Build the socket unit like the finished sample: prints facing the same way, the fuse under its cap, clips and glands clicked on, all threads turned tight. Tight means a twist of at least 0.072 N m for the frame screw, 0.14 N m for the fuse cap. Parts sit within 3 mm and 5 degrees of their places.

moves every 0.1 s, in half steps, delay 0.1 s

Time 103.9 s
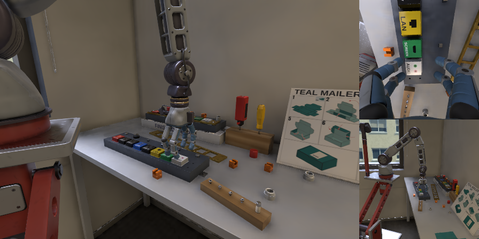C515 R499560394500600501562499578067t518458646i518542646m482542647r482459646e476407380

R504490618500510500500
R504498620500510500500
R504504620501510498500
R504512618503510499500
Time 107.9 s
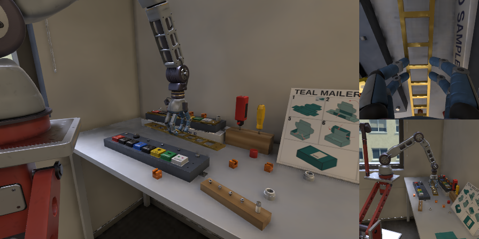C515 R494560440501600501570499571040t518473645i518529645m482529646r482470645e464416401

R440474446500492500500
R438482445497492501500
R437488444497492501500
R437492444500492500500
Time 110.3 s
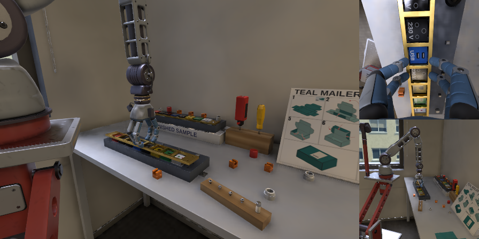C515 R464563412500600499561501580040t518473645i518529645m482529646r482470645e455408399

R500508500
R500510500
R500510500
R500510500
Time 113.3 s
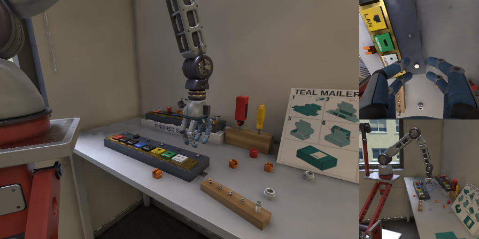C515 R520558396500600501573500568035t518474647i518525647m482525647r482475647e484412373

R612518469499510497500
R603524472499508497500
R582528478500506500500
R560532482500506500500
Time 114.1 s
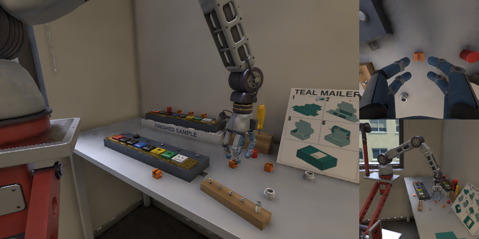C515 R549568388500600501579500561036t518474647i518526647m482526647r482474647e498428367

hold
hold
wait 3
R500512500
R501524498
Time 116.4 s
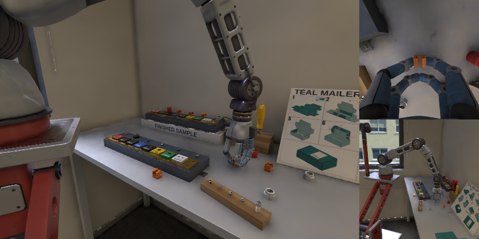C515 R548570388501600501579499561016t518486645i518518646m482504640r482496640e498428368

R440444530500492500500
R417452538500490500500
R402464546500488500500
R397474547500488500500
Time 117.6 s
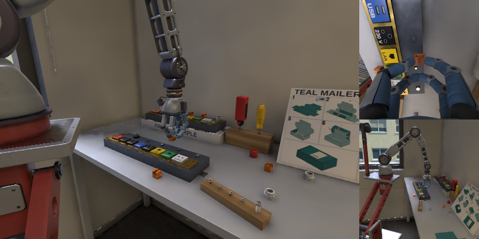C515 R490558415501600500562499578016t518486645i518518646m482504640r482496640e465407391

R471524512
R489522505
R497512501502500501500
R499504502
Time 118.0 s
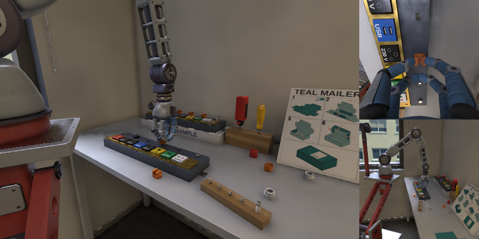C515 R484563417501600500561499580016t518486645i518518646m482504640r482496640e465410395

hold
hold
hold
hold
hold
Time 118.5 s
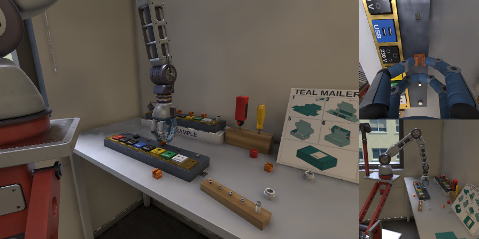C515 R484563417501600501560499580016t518486645i518518646m482504640r482496640e465410395

R501502498503500499500
R499504497507500497500
R499506497505500496500
R499508497t500539473i500443449r500542463
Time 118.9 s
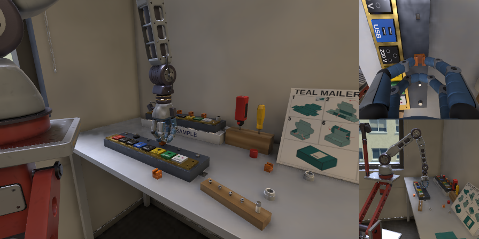C515 R484563417502600504560496580016t518486645i518518646m482504640r482496640e465410394

R499510497
R501508498
R500504500
hold
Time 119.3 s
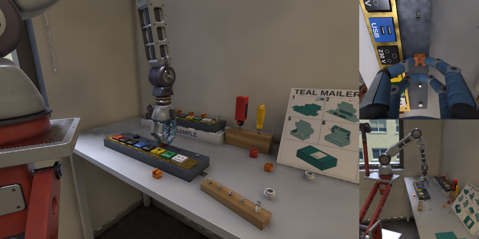C515 R484564417502600504560496580016t518486645i518518646m482504640r482496641e466411395

hold
R500510500501500498500
R500516500
R500520500
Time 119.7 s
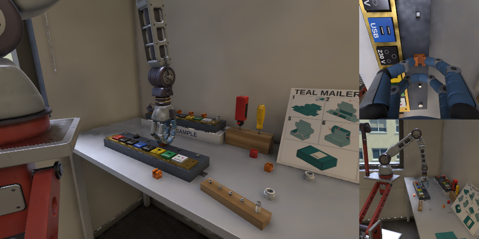C515 R484565417503600505560495580016t518486645i518518646m482504640r482496641e466411395

R500526500t500540471i500444452r500542462
hold
hold
R499522497
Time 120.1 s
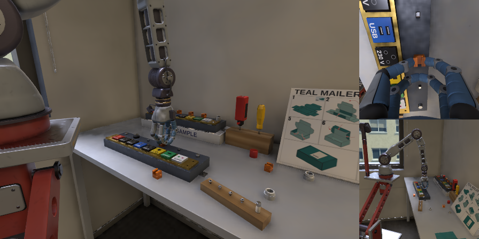C515 R484565417502600505560495580016t518485644i518517645m482504640r482496641e466412395

hold
R499520497
R500508500498500499500
R500496500t500533481i500453469m500466474r500534473
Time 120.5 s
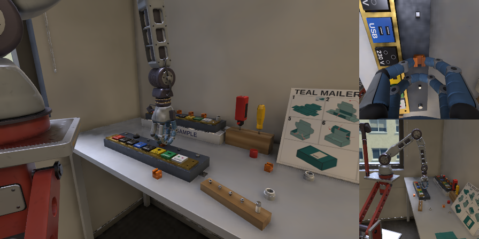C515 R484565417502600505560495580016t518485644i518517645m482504640r482496641e466411395

R500496500t500512495i500481493m500487493r500514493
Rt500500499i500499500m500499500r500501500
Ri500500499m500500499r500500499
Rt500500499i500500499m500499499r500500499
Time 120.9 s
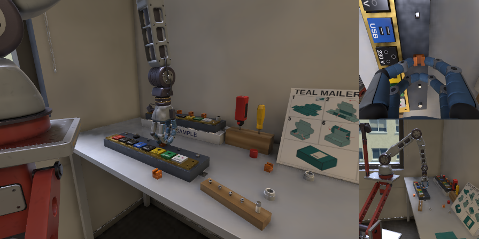C515 R484564417503600505560495580021t518482644i518519646m482507642r482494642e466411395

Ri500500499m500499499r500500499
Rt500499500i500501500m500501500r500499500
Rt500499500r500499500
Rt500499500i500501500
hold
R500498500
R500484500496500502500t500495501i500503500m500510502r500490502
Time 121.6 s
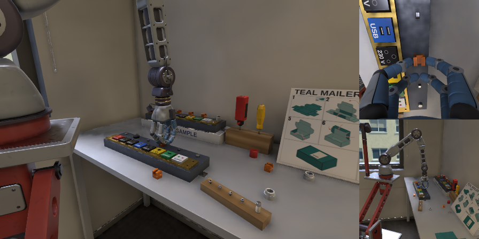C515 R484564417503600505560495580024t518481644i518521646m482508642r482492642e466411395

R503470499492500504500t500494502i500504501m500514504r500485504
R511464498i500504501m500514504r500486504
R527468492497502501500m500510503r500491503
R557474480500504500500r500495501
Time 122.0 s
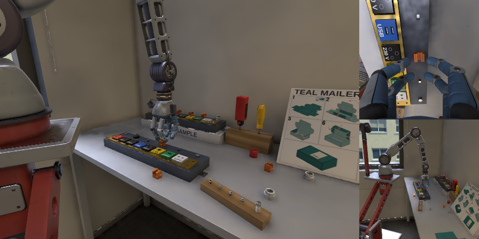C515 R486558416501600501560499580034t518475646i518525646m482521645r482478646e464406391

R585478470500504500500i500501500
R604484459500506500500m500502500r500498500
R612490457500506500500
R616494455500506500500
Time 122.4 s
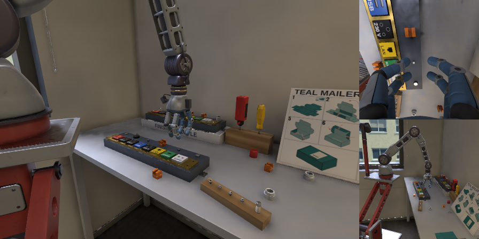C515 R504554409501600501563499577035t518475646i518526647m482525646r482475646e474407381

R616498455500506500500
R616502455498508499500
R615504456498508499500
R615506456501508498500
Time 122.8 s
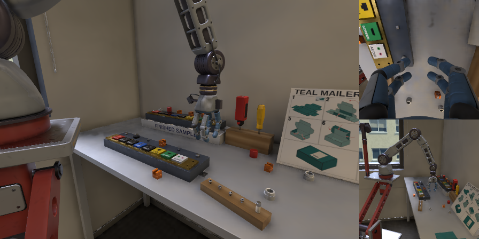C515 R530554400500600501567499574035t518475646i518526647m482526646r482474646e486413373

R616510455501506498500
R615514456498506499500
R614518458498508499500
R611524459501506498500
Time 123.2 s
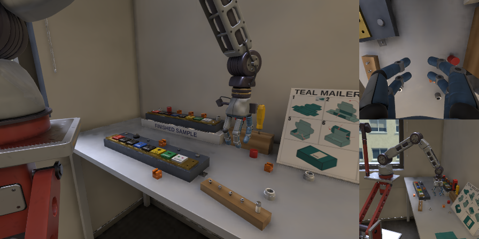C515 R555556390500600500571500570035t518475646i518526647m482526646r482474646e497425366

R604530459501506498500
R583538469
R559542479499504497500
R532538488
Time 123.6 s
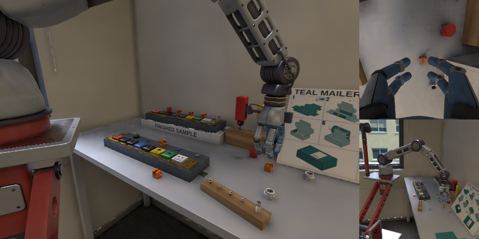C515 R575563383500600501574499568035t518475646i518526647m482526646r482474646e506441361

R512528496
R503514499500500500500
hold
hold
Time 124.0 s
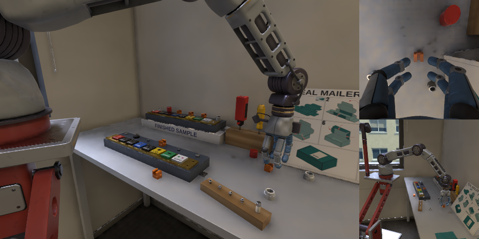C515 R577568382501600501574499567035t518475646i518526647m482526646r482474646e508445361

hold
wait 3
R500512500
R500522500
R500528500
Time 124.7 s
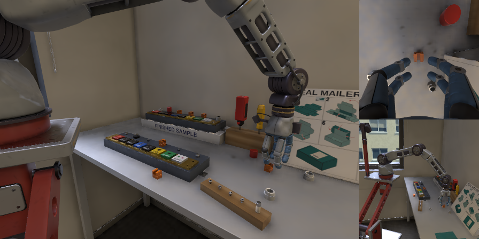C515 R577569382501600501574499567035t518475646i518526647m482526646r482474646e508446361

R500526500
R498522499
R500514500i500498500m500499500r500501500
Rt501504500i500495500m500495500r500505500
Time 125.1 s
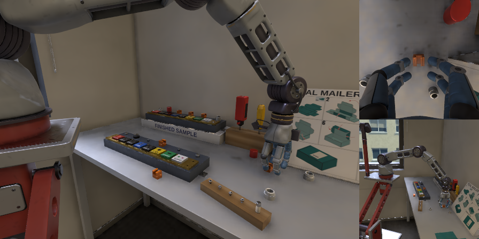C515 R577574382501600501574499567035t518475646i518526647m482526646r482474646e509449361

R500502500t501508500i500492500m500492500r500508500
Rt500510500i500490500m500490500r500511500
Rt500505500i500496500m500495500r500504500
Rt500511496i500481492m500482493r500518493
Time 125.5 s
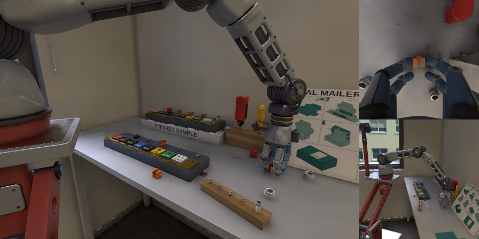C515 R578575382501600501574499567021t518482647i518519647m482518646r482483647e509450361

Rt500528485i500458474m500462476r500538476
Rt500540471i500446453m500452457r500549456
R500498500t500541470i500447453m500460463r500540462
R500482500t500542470i500445452m500459464r500541463
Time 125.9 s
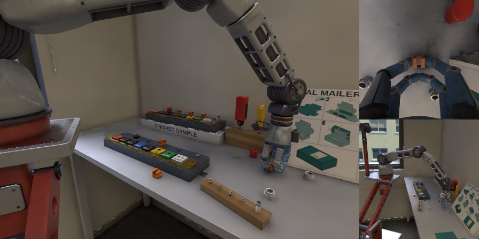C515 R578575382501600501574499567016t519484645i518517645m482505640r482496640e509450361

R494464501t500541471i500444451
R476448511500498500500
R455442521
R427444533500496500500
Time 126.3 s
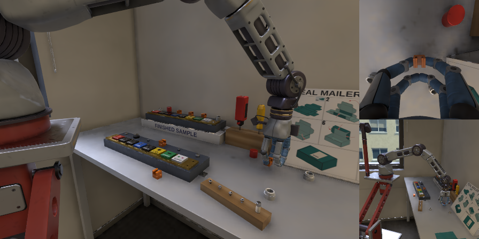C515 R574566383501600501574499568016t519485645i518517646m482504640r482496640e505439362

R404452544500496500500
R390462550500494500500
R386472549499494502500
R386478549499494502500
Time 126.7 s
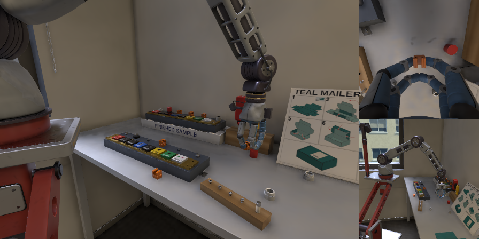C515 R553557392502600501571498570016t519485645i518517646m482504640r482496640e494422369

R386482552499494502500
R386486552499494502500
R385490551502494501500
R385494551502494501500
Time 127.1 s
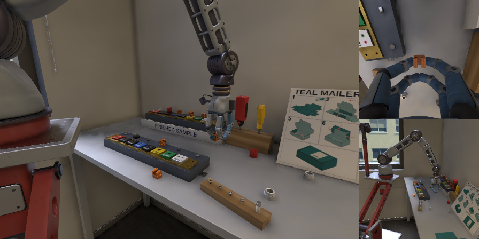C515 R529554403501600500568499573016t519485645i518517646m482504640r482496640e481411377

R385496551499494502500
R385500551499494502500
R385502551502494501500
R385506551502494501500
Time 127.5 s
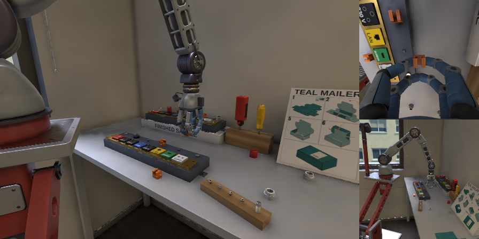C515 R503553414501600500565499576016t519485645i518517646m482504640r482496640e469406386

R385508551
R388516550499496502500
R396520549499494502500
R414526539
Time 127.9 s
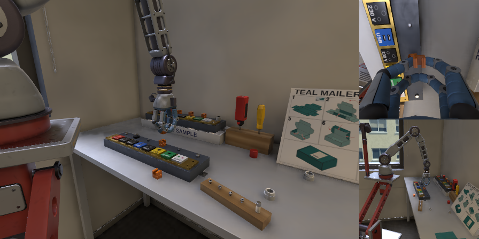C515 R479556425501600500562499579016t519485645i518517646m482504640r482496640e456406397

R436528527502498501500
R464528515
R486524507
R497514501
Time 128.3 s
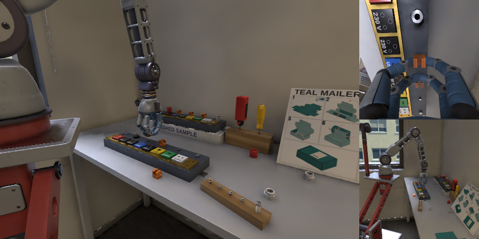C515 R467561430501600501561499579016t519485645i518517646m482504640r482496640e452410404

R500504500
hold
hold
hold
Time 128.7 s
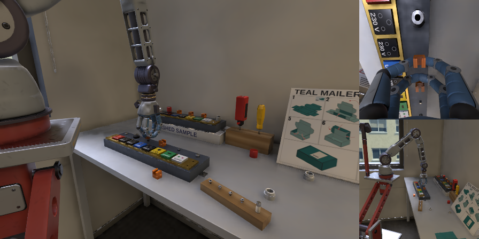C515 R467563430500600501561499580016t519485645i518517646m482504640r482496640e452410404

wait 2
R500502500500498500500
R498504499
R498506499501498498500
R498508499
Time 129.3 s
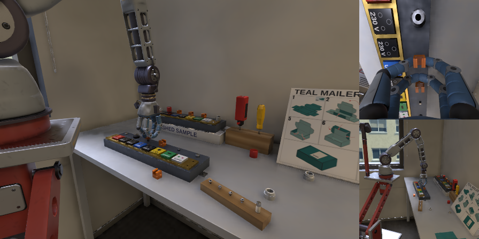C515 R467563430501600501560498580016t519485645i518517646m482504640r482496640e452411404

R498508499
R500508500
R500508500
R500510500
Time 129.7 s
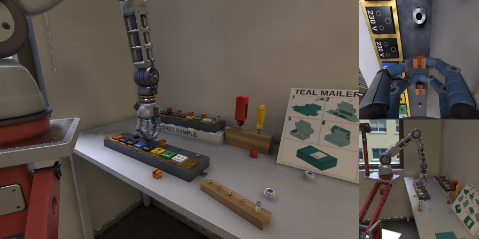C515 R467565430501600502560498580016t519485645i518517646m482504640r482496640e453412405

R500508500
R500504500
hold
hold
R500508500
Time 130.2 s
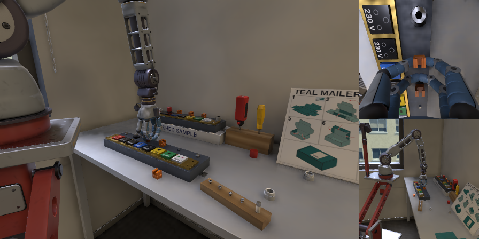C515 R467566430501600502560498580016t519485645i518517646m482504640r482496640e453413406

R500514500
R500520500
R500524500
R500524500
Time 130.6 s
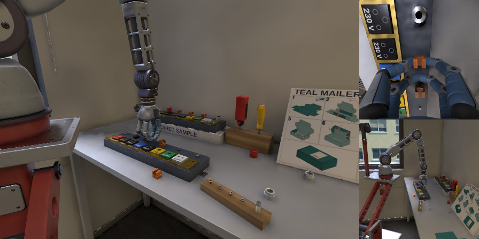C515 R467567430501600502559498580016t519485644i518517645m482504640r482496640e454414406

hold
Ri500445453
hold
R498518499
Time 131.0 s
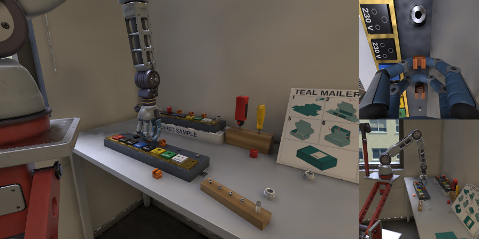C515 R467567430500600503560498580016t519485644i518517644m482504640r482496640e454414406

R500508500
R500496500t500533481i500453469m500466475r500534474
R500496500t500512495i500481493m500487493r500513493
Rt500500499i500499500m500499500r500501500
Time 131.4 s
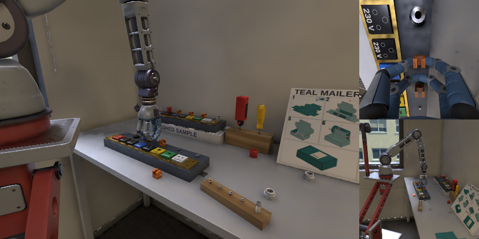C515 R467566430501600502560498580017t519484645i518517646m482505641r482495641e453413406

Ri500500499m500500499r500500499
Rt500500499m500500499r500500499
Ri500499499
Rt500498500i500501500m500501500r500499500
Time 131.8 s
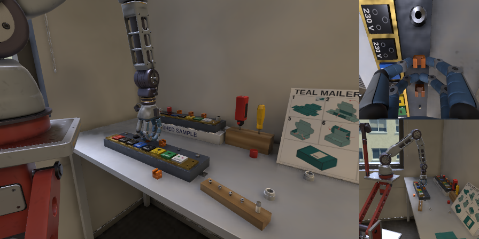C515 R467566430501600501560498580022t519481644i518520646m482507641r482493641e453413406

hold
R500496500
R500484500t500501500
R501470498t500497502i500500501m500511505r500489505
R508464491t500500502i500499501
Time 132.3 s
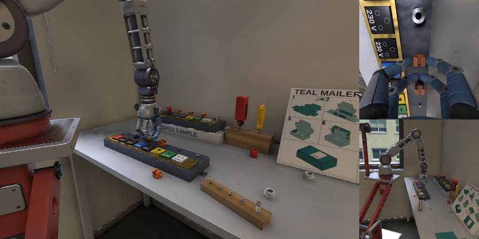C515 R467563430501600502559498580025t519480645i518521646m482510642r482490643e452410404

R517468478t500497502i500500501m500508504r500493504
R538474453t500506498i500490497m500493498r500507498
R556480429t500501500i500499500m500502501r500498500
R567484413t500503499i500496499m500498499r500502499
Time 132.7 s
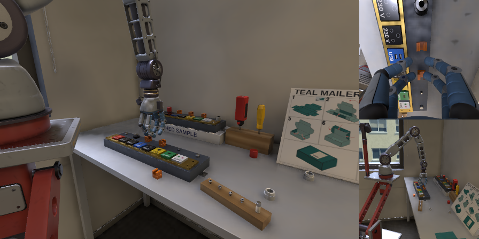C515 R475557420501600502560498580018t519482645i518515645m482514645r482487645e457405395

R573488404t500499501i500504501m500505501r500494501
R577490402t500500501r500496501
R577494402
R577496402m500502501
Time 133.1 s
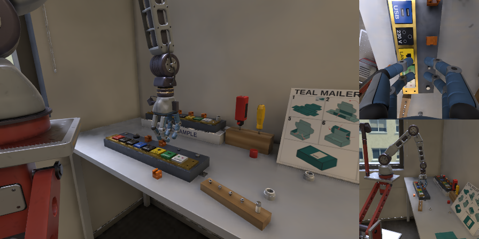C515 R491555400501600502560498580022t519481647i518519646m482518646r482481646e469402381

R577496402
R577496402
R577498402
R577502402
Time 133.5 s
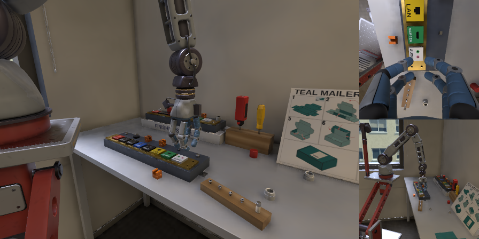C515 R508554379501600502559498580022t519481647i518519646m482519647r482481646e479402364

R576502404
R576504404498502499500
R575504401
R577506402
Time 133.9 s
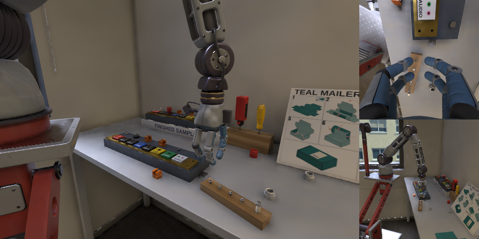C515 R524555358501600501560498580022t519481647i518519646m482519647r482481646e487406349

R576508404
R572512409
R567514413
R556518429
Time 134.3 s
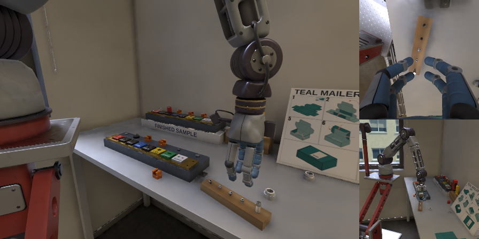C515 R540557338501600501560498580022t519481647i518519646m482519647r482481646e494412335

R540520447
R523520472
R511520488
hold
